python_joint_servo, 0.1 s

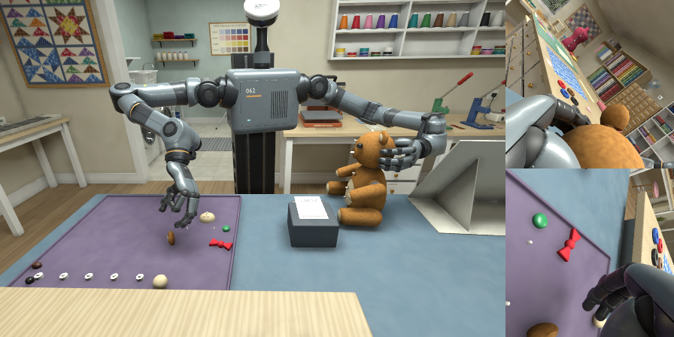R joints -5 91 -15 133 39 -53 9, 497 -371 92, 21 -55 -81, 78 60 -20, 60, tips 17 4 124, 27 81 125, 6 81 125, -13 40 66. L joints 9 66 -4 98 152 -64 10, 502 228 215, -38 -92 -1, -92 38 2, 96, tips 16 20 119, 28 -93 126, 6 -98 126, -17 -92 122. Torso joints 621. Base. Camera 1067 -293 469, -88 21 -42, 24 97 -2
right.servo_j([-0.091, 1.594, -0.264, 2.329, 0.683, -0.934, 0.149])
right.gripper.move(0.060)
right.move_thumb(0.017, 0.004, 0.124)
right.move_index(0.027, 0.081, 0.125)
right.move_middle(0.006, 0.081, 0.125)
right.move_ring(-0.013, 0.040, 0.066)
left.servo_j([0.151, 1.147, -0.070, 1.710, 2.647, -1.123, 0.170])
left.gripper.move(0.096)
left.move_thumb(0.016, 0.020, 0.119)
left.move_index(0.028, -0.093, 0.126)
left.move_middle(0.006, -0.098, 0.126)
left.move_ring(-0.017, -0.092, 0.122)
torso.move(0.621)
base.move(0.000, 0.000, 0.000)

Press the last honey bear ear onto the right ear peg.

right.servo_j([-0.177, 1.749, -0.103, 2.240, 1.221, -0.719, -0.266])
right.gripper.move(0.043)
right.move_thumb(0.017, 0.016, 0.124)
right.move_index(0.026, 0.074, 0.125)
right.move_middle(0.006, 0.075, 0.125)
left.servo_j([0.152, 1.149, -0.069, 1.712, 2.647, -1.121, 0.172])
left.gripper.move(0.084)
left.move_thumb(0.017, -0.016, 0.126)
left.move_index(0.027, -0.065, 0.124)
left.move_middle(0.005, -0.083, 0.126)
left.move_ring(-0.020, -0.087, 0.122)
torso.move(0.620)
